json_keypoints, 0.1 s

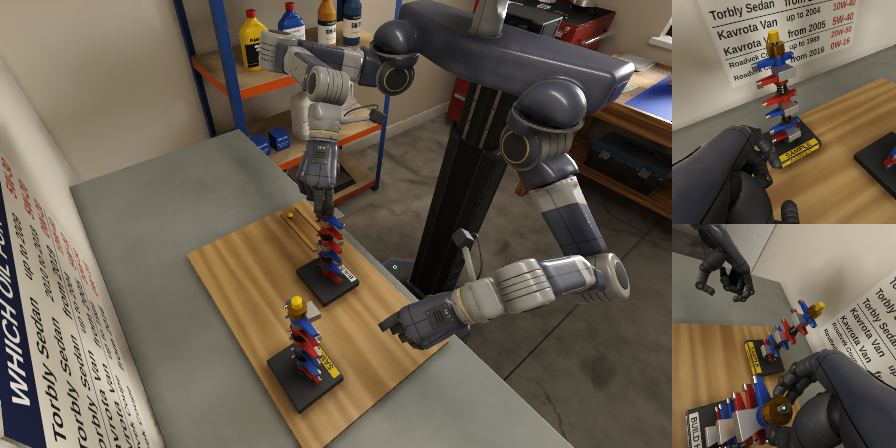R 459 8 286, -1 -1 -100, 72 69 -1, 25, tips 14 26 124, 24 66 126, 6 65 125, -10 41 57, -22 41 52. L 470 262 187, -8 -46 -88, -98 18 0, 23, tips 16 -20 106, 17 -73 107, 6 -44 74, -10 -41 66, -21 -39 60. Base. Camera 792 462 808, -43 -55 -72, -79 61 1
{"right": {"points": [460.2, 8.3, 406.1, 443.2, -7.9, 286.3, 475.4, 23.1, 285.8], "thumb": [14.4, 26.2, 124.5], "index": [23.6, 66.5, 125.6], "middle": [5.8, 65.5, 125.3], "ring": [-10.1, 40.5, 57.0], "little": [-21.6, 40.9, 51.7]}, "left": {"points": [480.1, 317.2, 293.1, 448.9, 265.5, 187.2, 491.3, 257.6, 187.3], "thumb": [16.4, -20.4, 106.3], "index": [16.7, -73.3, 107.4], "middle": [6.1, -43.6, 74.2], "ring": [-9.7, -40.5, 66.1], "little": [-21.1, -38.7, 59.8]}, "base": [0.0, 0.0, 0.000]}

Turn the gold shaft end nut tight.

{"right": {"points": [460.0, 8.9, 405.4, 445.2, 3.8, 285.5, 473.5, 13.4, 285.3], "thumb": [16.5, 37.0, 122.1], "index": [22.7, 59.7, 124.1], "middle": [5.6, 59.9, 123.2], "ring": [-10.4, 40.7, 56.8], "little": [-21.3, 40.9, 51.4]}, "left": {"points": [480.3, 317.3, 292.7, 449.0, 265.7, 186.8, 491.4, 257.8, 186.9], "thumb": [16.6, -20.2, 106.9], "index": [16.7, -73.4, 107.3], "middle": [6.1, -43.4, 73.8], "ring": [-9.8, -40.6, 66.1], "little": [-20.9, -38.6, 59.8]}, "base": [-0.1, 0.0, 0.000]}
